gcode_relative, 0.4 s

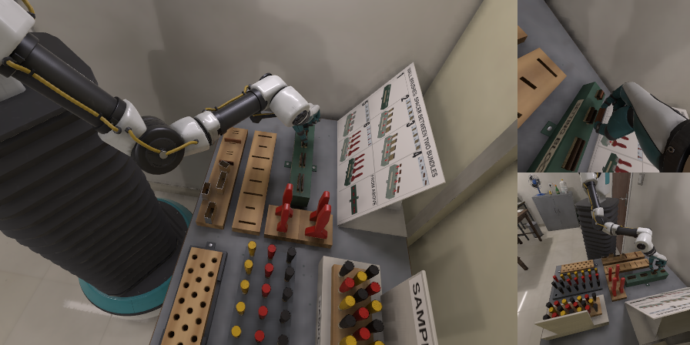R 557 -398 70, 22 -30 -93, 82 58 0, 17, tips 15 25 124, 15 69 126, 7 45 63, -10 42 56, -22 42 51. Base. Camera 14 -706 704, 43 39 -81, 70 -71 3

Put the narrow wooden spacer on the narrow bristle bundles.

G91 G1 X-0.6 Y-0.2 Z-7.7 A-1.0 B-0.3 C0.0 S1.3
